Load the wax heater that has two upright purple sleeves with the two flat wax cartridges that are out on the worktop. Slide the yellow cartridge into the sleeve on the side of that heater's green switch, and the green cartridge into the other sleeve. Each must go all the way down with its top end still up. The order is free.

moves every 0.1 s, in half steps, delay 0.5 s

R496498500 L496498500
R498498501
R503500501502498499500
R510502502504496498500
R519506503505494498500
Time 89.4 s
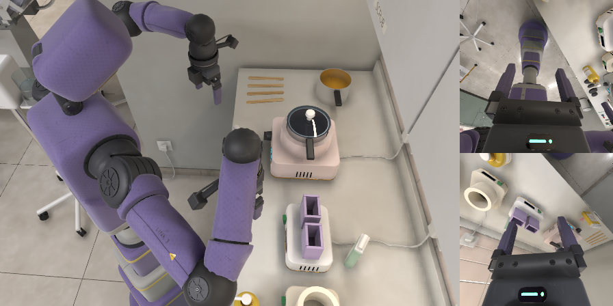C553 R498655335500600500436500577068e483632288 L477650412500600500564500423068e429611440

R527510501507490497500e501512502
R536514501510488493500e502520504 Le504506498
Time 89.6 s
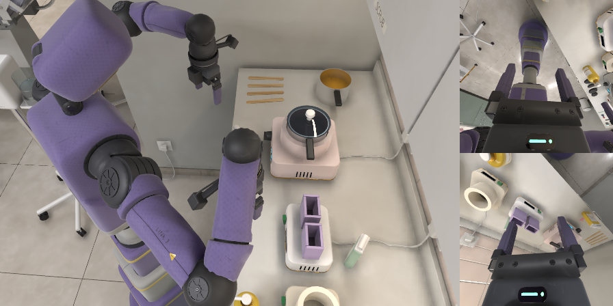C553 R498655335500600500436500577068e483632288 L477650412500600500564500423068e429611440

R545516502509486491500e502520504
R553522500508482490500e502516505
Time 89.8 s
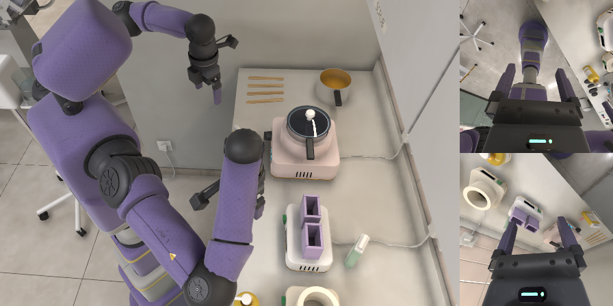C553 R499655336500600501435500576068e483632288 L477650412500600500564500423068e429611440

R558530498508478488500e503524507
R562538496502474486500e508528514 L496500500
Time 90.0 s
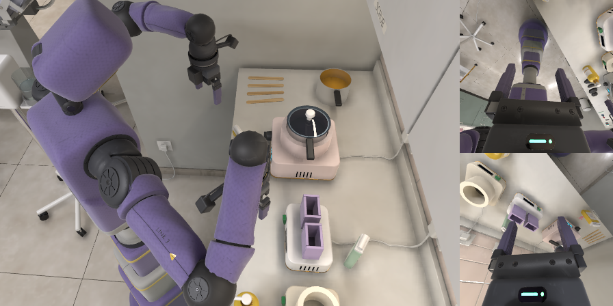C553 R502656336501600503433498574068e482633288 L477650412500600500564500423068e429611440

R566544496499470483500e513528518
R566548496494464483500e514528522
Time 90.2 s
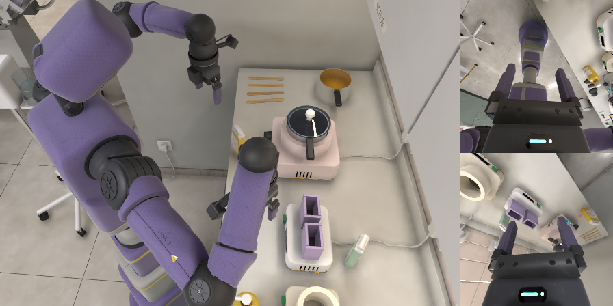C553 R506658336503600507429497570068e482635288 L477649412500600500564500423068e429612440

R566552496488460483500e515528524
R565556497483456481500e520524530
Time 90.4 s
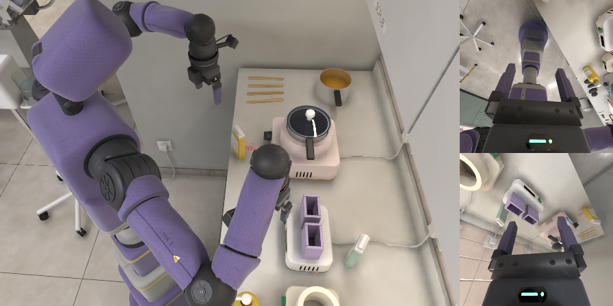C553 R513661336505599510424497565068e482637288 L477650412500600500564500423068e429611440

R563556498476450480500e521522532
R561550499469446481500e524518538
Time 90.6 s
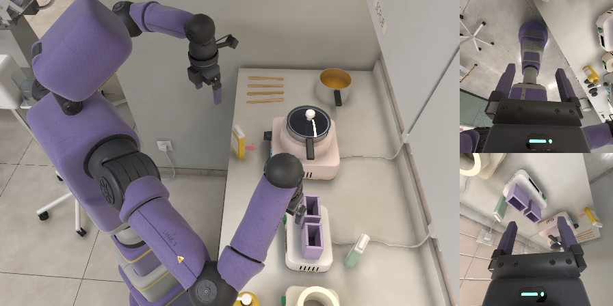C553 R523667335510599512416502554068e484642291 L477650412500600500564500423068e429611440

R560542502465444481500
R558534502461442480500
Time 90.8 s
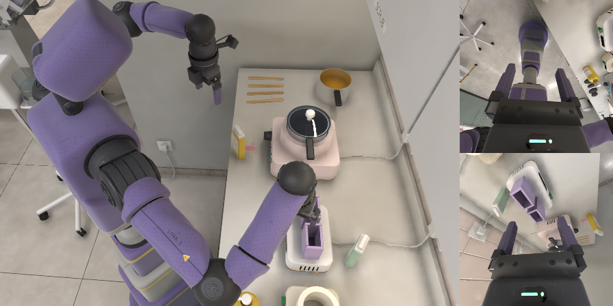C553 R528671335513599511410507544068e485644292 L477650412500600500564500423068e429611440

R555522501455442483500e526504543
R554510502451442485500e526496543
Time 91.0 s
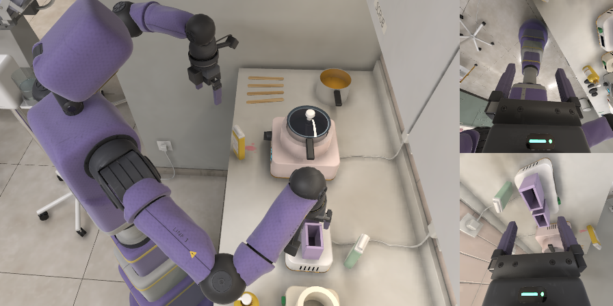C553 R536678335517598506405515526068e487647295 L477650412500600500564500423068e429611441

R553498500451446485500e523494540
R550488499452450486500e522492538
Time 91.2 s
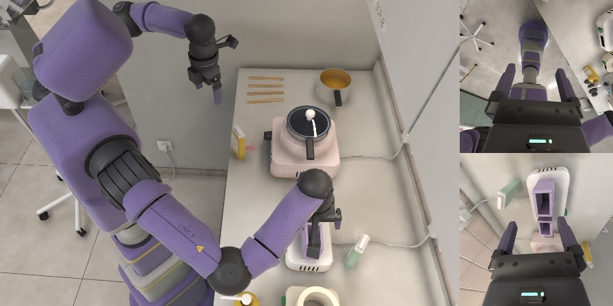C553 R543684335523597498403523504068e489649299 L477650412500600500564500423068e429611441

R545480497455456487500e520490535
R539474498458464490500e517490532
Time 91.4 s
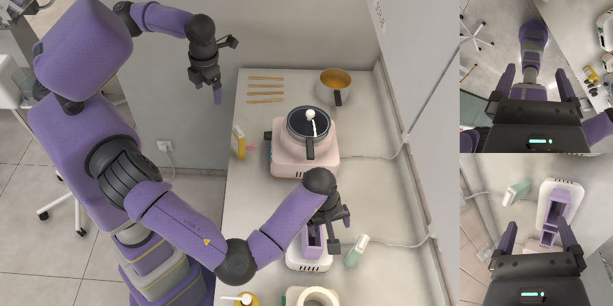C553 R550688335530595489406527478068e492650303 L477650412500600500564500423068e429611441

R530472499464470492500e516490530
R524474500471478493500e511492526
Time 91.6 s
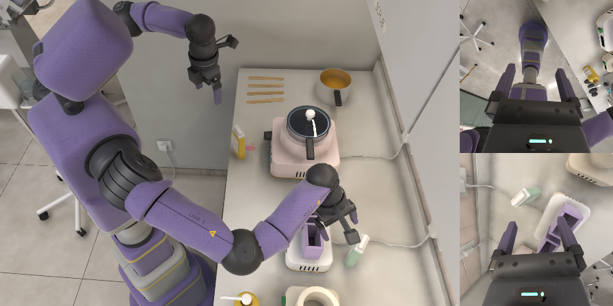C553 R557689335538590479415525454068e494649308 L477650412500600500564500423068e429611441

R515480500480484494500e508494518
R506488499488492497500
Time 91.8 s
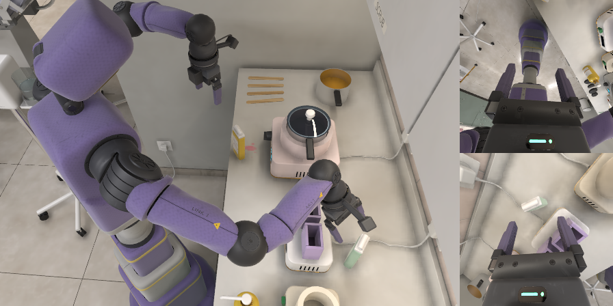C553 R562688335546584471426518435068e496648311 L477650412500600500564500423068e429611441

R499492498495498498500
hold
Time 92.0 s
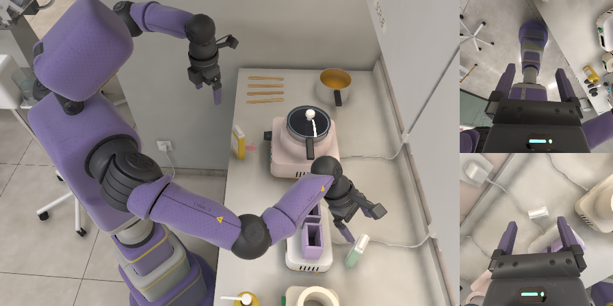C553 R567685334552578465435509424068e498647314 L477650412500600500564500423068e429611441

hold
hold
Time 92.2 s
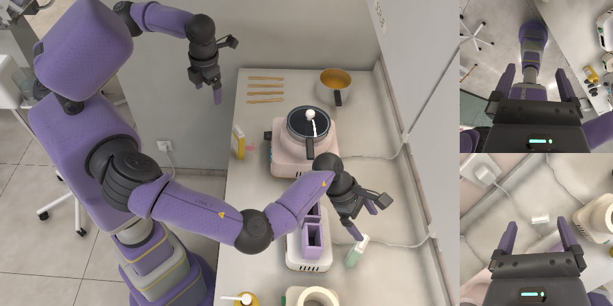C553 R570683334556573461441502419068e499646316 L477650412500600500564500423068e429611440

hold
R493498499
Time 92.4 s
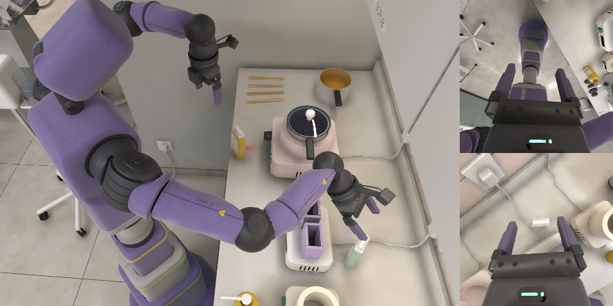C553 R571682334558571460443500418068e500645317 L477650412500600500564500423068e429611441

R491496500
R491496500
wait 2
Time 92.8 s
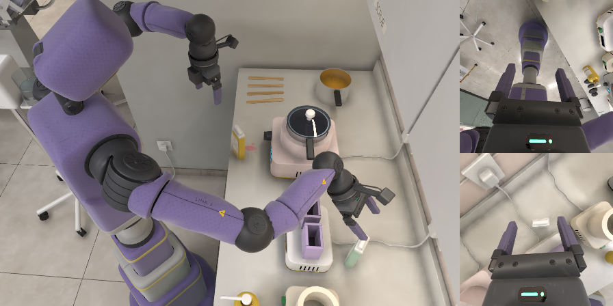C553 R571682334558571460443500418068e500645317 L477650412500600500564500423068e429611441

R496500500
R497514499
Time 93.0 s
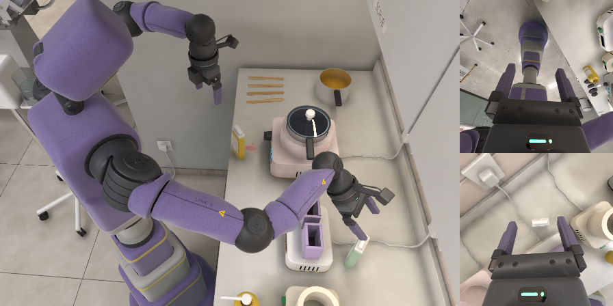C553 R570682334558571460443500418068e499645316 L477650412500600500564500423068e429611441

R501532497
R502552495
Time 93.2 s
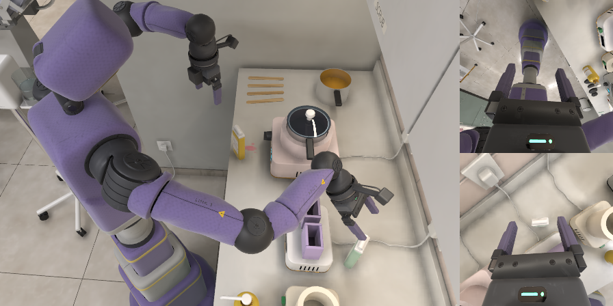C553 R570682334558571460443500418068e499645316 L477650412500600500564500423068e429611441

R504566494
R504570494
R502566495
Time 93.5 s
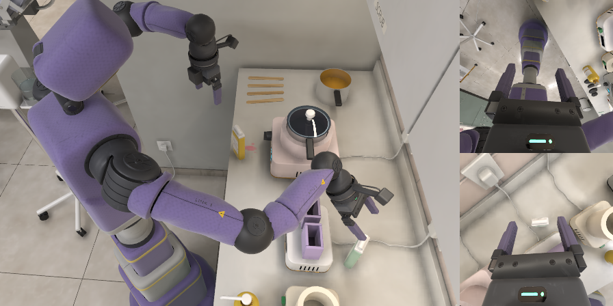C553 R570682334558571460443500418068e499645316 L477650412500600500564500423068e429611441

R500558496
R498546496
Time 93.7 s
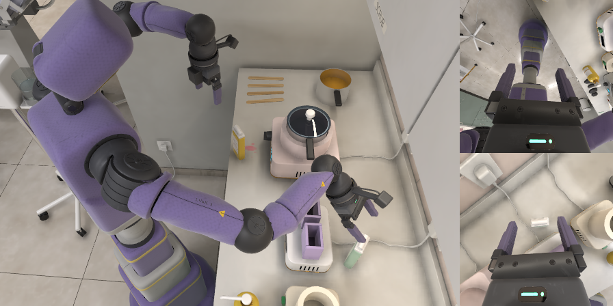C553 R571685334558571460443500418068e499647317 L477650412500600500564500423068e429611441

R498532496
R497520499
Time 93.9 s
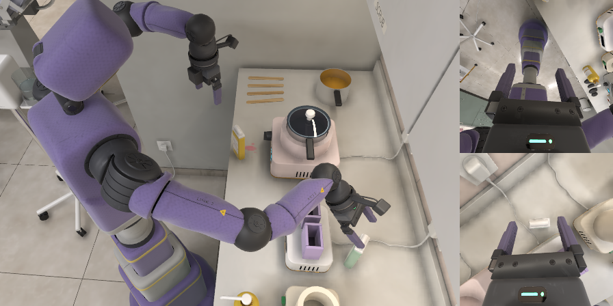C553 R572693333558571460443500418068e499650319 L477650412500600500564500423068e429611441

R496508500500502500500
hold
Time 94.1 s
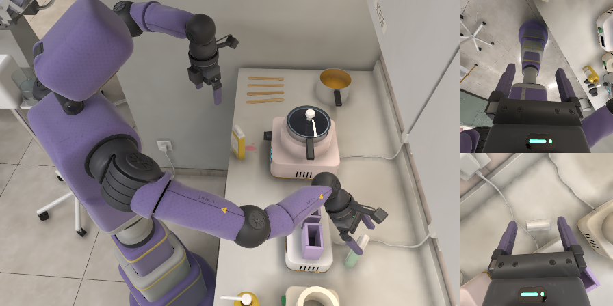C553 R573701332558571460443500418068e498653322 L477650412500600500564500423068e429611441

hold
R493496499500500500460
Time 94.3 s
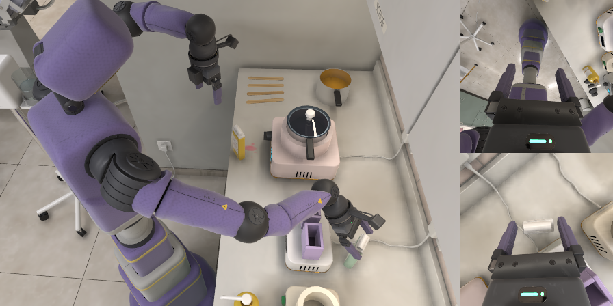C553 R573707332558571460443500418068e498655325 L477650412500600500564500423068e429611441

R493496499500500500460
R494496501501500497460
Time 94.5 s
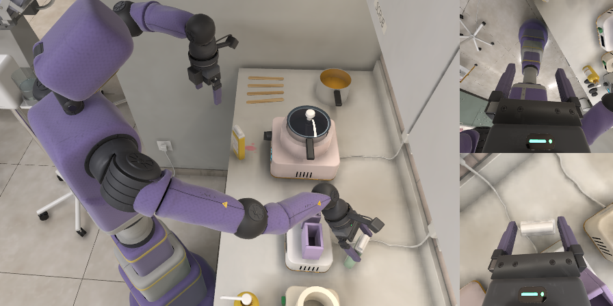C553 R574710332558571460443500418068e498656328 L477650412500600500564500423068e429611441

R493496499501500497460
R491496500500500500460
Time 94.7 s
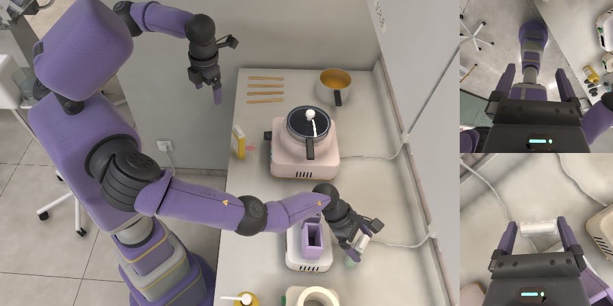C553 R574710332557571459442500418068e498656329 L477650412500600500564500423068e429611441

R493496499500500500490
R493496499500500500490
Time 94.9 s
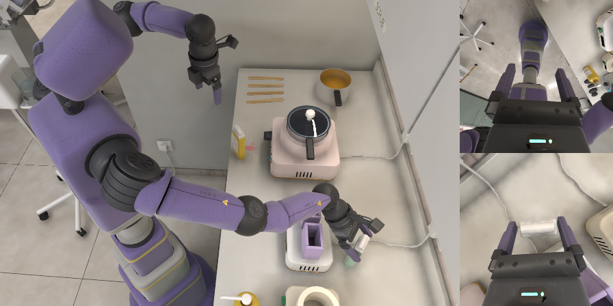C553 R574710332557571459442499418068e498656329 L477650412500600500564500423068e429611440

R493496499500500500490
hold
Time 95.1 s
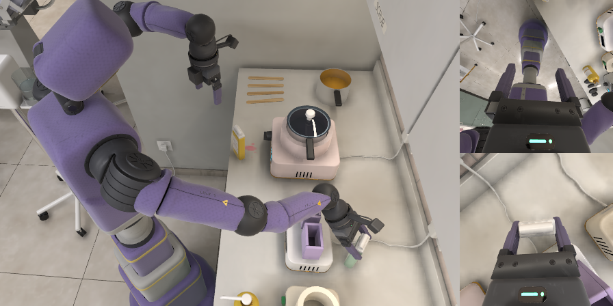C553 R574710332558571459442500418050e498656329 L477650412500600500564500423068e429611440

hold
hold
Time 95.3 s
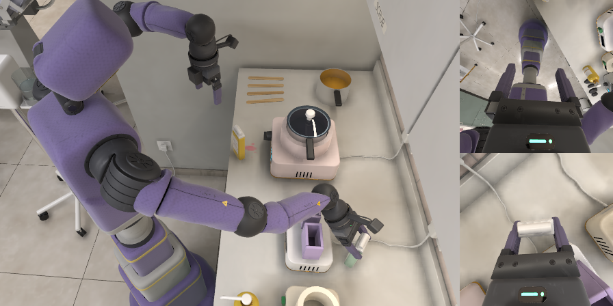C553 R574710332558571459442500418050e498656329 L477650412500600500564500423068e429611440

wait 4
R493494499
hold
hold
hold
R491478500
R491456500500498500500
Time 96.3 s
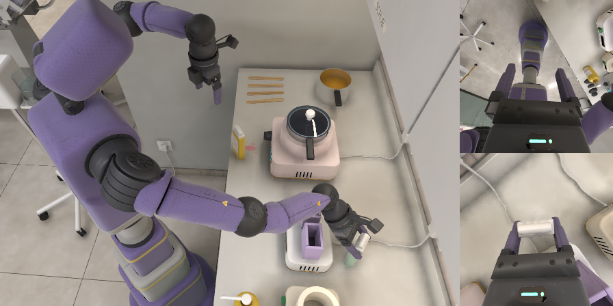C553 R574710332558571459443500418050e498656328 L477650412500600500564500423068e429611440

R489432500500492500500
R486410502500484500500
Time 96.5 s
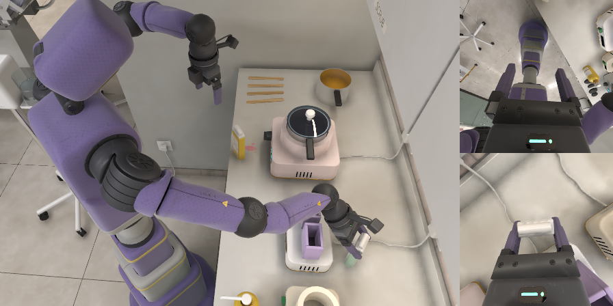C553 R574710332558571459442500418050e498656328 L477650412500600500564500423068e429611440

R474400505500474500500
R461398506500466500500
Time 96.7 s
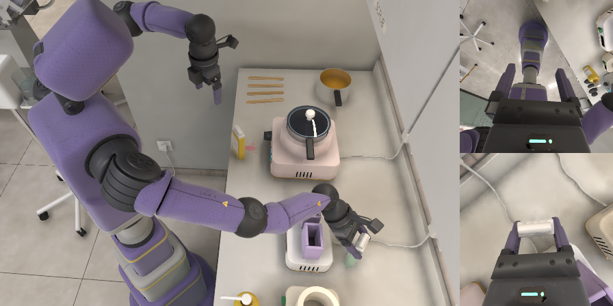C553 R574710332558571459442500418050e498656328 L477650412500600500564500423068e429611441

R447406509500462500500
R434414510500460500500
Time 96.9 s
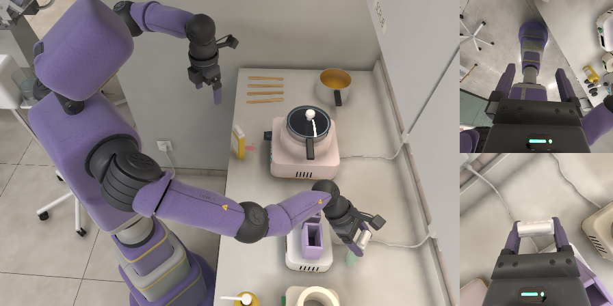C553 R573704332558571460444500417050e498655324 L477650412500600500564500423068e429611441

R423428510500462500500
R418444513500468500500
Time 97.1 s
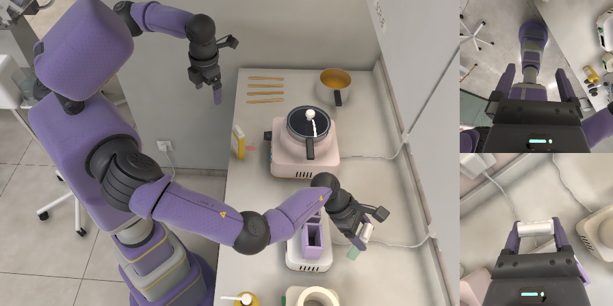C553 R572693332561571465450500413050e498651317 L477650412500600500564500423068e429611441

R423470510500478500500
R435492507500488500500
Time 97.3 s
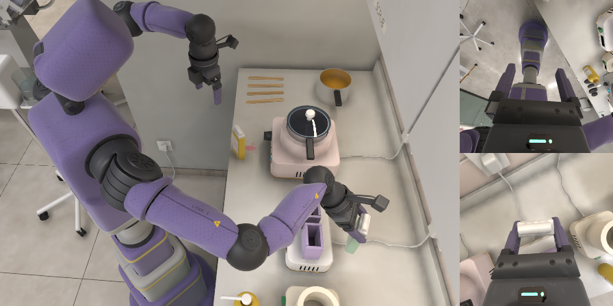C553 R567683333565571474463500407050e496645308 L477650412500600500564500423068e429611441

R460510505
R481520502
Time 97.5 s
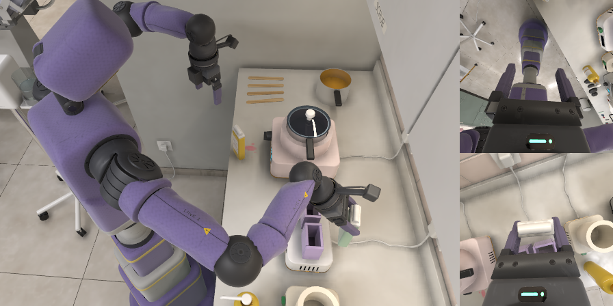C553 R559674334569571484477500403050e493638299 L477650412500600500564500423068e429611441

R492516501
hold
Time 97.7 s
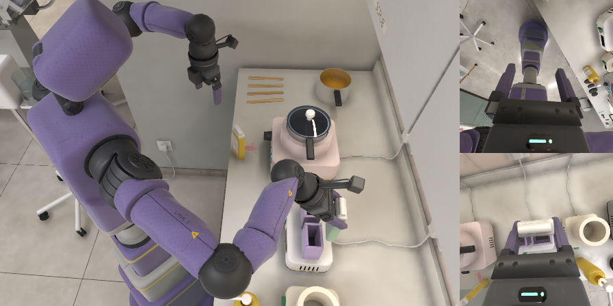C553 R550669336571570491488500401050e488631293 L477650412500600500564500423068e429611441

hold
hold
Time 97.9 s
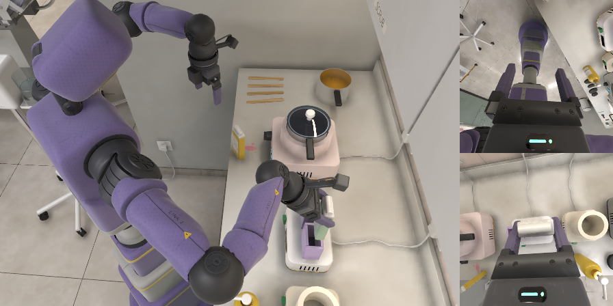C553 R544669336571570494491500400050e485627290 L477650412500600500564500423068e429611441

hold
hold
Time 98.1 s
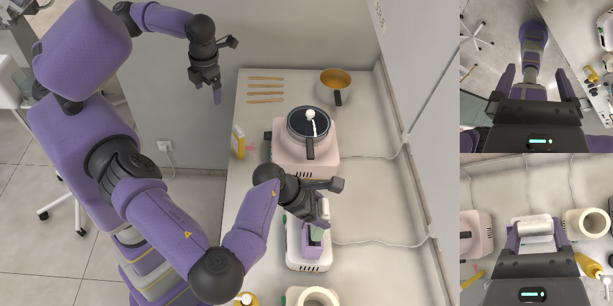C553 R544672336571571493491500400050e485627290 L477650412500600500564500423068e429611440

R498498501
hold
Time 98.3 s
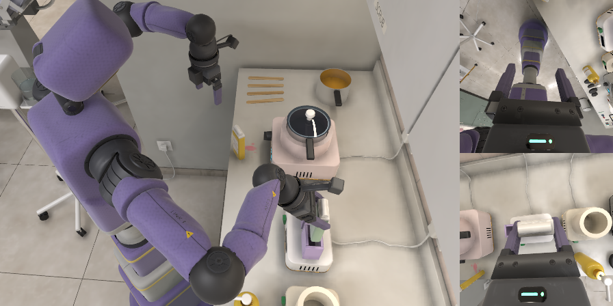C553 R544672336571571494491500400050e485627290 L477650412500600500564500423068e429611440

R497498499
hold
hold
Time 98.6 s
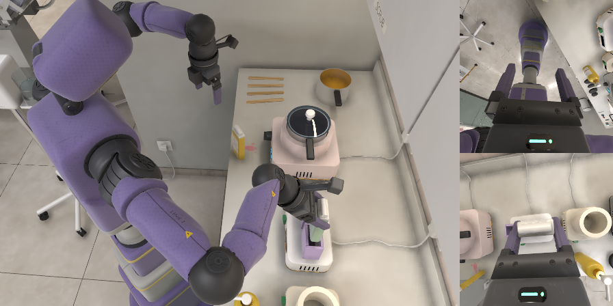C553 R544672336571571494491500400050e485627290 L477650412500600500564500423068e429611441

R496510502
R496524502498498501500
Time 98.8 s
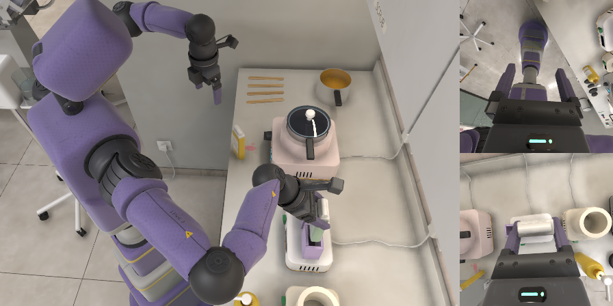C553 R544672337571571494491500400050e485627290 L477650412500600500564500423068e429611440

R496530500
R496532500
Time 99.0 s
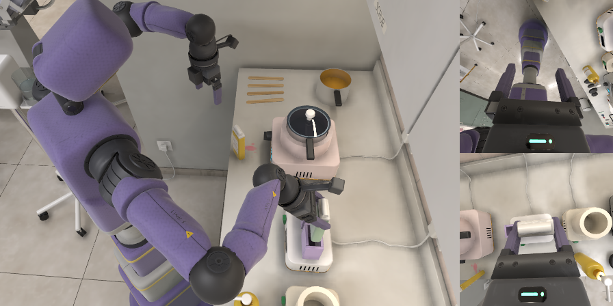C553 R544672336571571494491500400050e485627290 L477650412500600500564500423068e429611441

R496540500
R496550500
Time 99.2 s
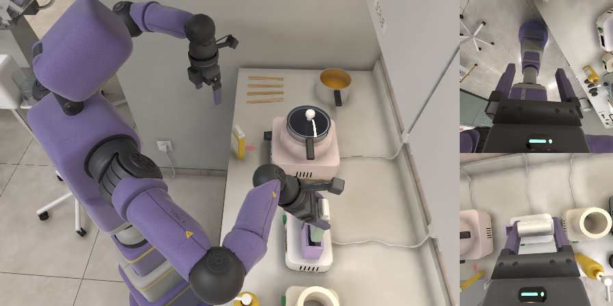C553 R544673337571571494491500400050e486627290 L477650412500600500564500423068e429611441

R496552500
R495548498
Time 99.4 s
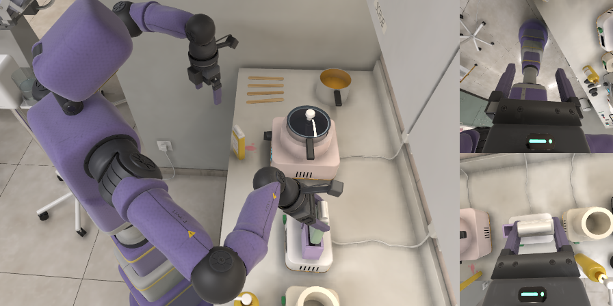C553 R544676337570571494492499400050e486628291 L477650412500600500564500423068e429611441

R496536500
R494524501
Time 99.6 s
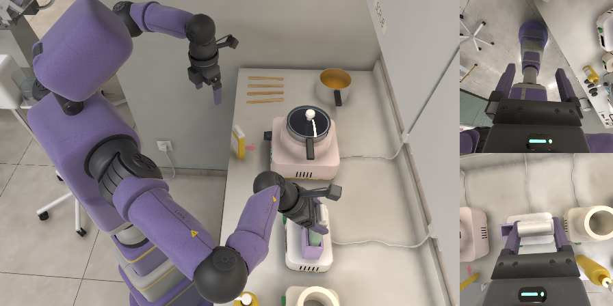C553 R544680337570571494492499400050e486629291 L477650412500600500564500423068e429611441

R494512501
R496504500500500500512
